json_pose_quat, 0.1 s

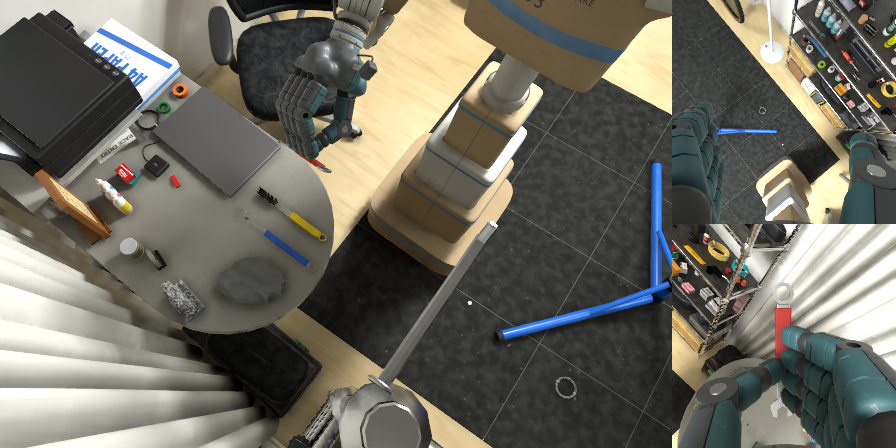R 629 -203 602, 84 18 -52, 50 -66 57, 0, tips 0 -12 178, 43 8 183, 14 8 183, -14 8 183, -43 8 183. L 368 602 887, 29 30 -91, 80 -60 6, 156, tips 0 97 180, 43 -93 183, 14 -93 183, -14 -93 183, -43 -93 183. Camera 948 82 1350, -28 -19 -94, -60 80 2
{"right": {"position": [0.629, -0.203, 0.602], "rotation": [0.125, 0.776, 0.396, 0.474], "gripper": 0.000, "thumb": [0.000, -0.012, 0.178], "index": [0.043, 0.008, 0.183], "middle": [0.014, 0.008, 0.183], "ring": [-0.014, 0.008, 0.183], "little": [-0.043, 0.008, 0.183]}, "left": {"position": [0.368, 0.602, 0.887], "rotation": [0.069, -0.872, -0.442, -0.199], "gripper": 0.156, "thumb": [0.000, 0.097, 0.180], "index": [0.043, -0.093, 0.183], "middle": [0.014, -0.093, 0.183], "ring": [-0.014, -0.093, 0.183], "little": [-0.043, -0.093, 0.183]}}

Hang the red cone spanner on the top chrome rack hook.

{"right": {"position": [0.644, -0.183, 0.651], "rotation": [0.099, 0.774, 0.355, 0.514], "thumb": [0.000, 0.019, 0.158], "index": [0.043, -0.007, 0.176], "middle": [0.014, -0.007, 0.176], "ring": [-0.014, -0.007, 0.176], "little": [-0.043, -0.007, 0.176]}}
